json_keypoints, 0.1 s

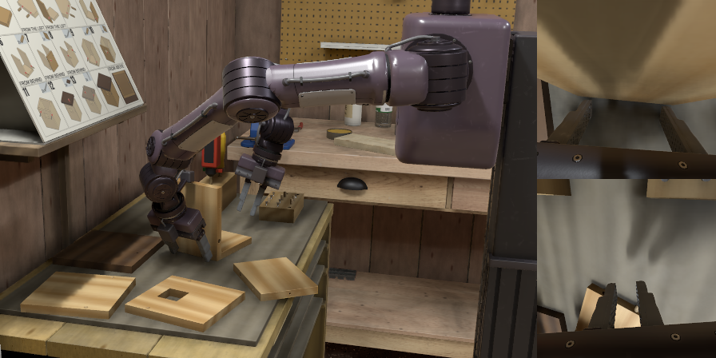R 490 -183 72, 30 12 -95, -94 -13 -31, 22. L 563 24 29, -16 -47 -87, -95 30 0, 80. Base. Camera 81 1446 595, 21 -94 -26, -98 -22 2
{"right": {"points": [453.9, -197.2, 185.9, 509.4, -180.4, 78.8, 469.7, -185.8, 65.7]}, "left": {"points": [581.9, 80.9, 133.1, 515.9, 39.1, 29.3, 610.7, 8.9, 28.9]}, "base": [0.0, 0.0, 0.000]}

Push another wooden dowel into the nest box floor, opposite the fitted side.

{"right": {"points": [444.6, -203.7, 193.5, 509.2, -189.1, 91.2, 472.7, -202.4, 74.9]}, "left": {"points": [581.6, 81.1, 132.2, 515.6, 39.4, 28.4, 610.4, 9.2, 28.0]}, "base": [0.0, 0.1, 0.000]}
